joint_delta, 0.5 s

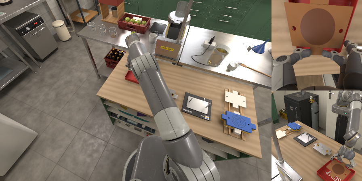R joints -40 68 -22 50 -4 81 98, 687 361 958, -3 -8 -100, -14 -99 8, 31, tips 0 -29 159, 30 95 176, 0 25 160, -30 95 176. Torso joints 873. Base. Camera 8 176 1729, 53 14 -84, 26 -97 0

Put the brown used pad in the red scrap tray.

R504534507486517466514485t500515492i500500500m500477488r500501500 B500500500
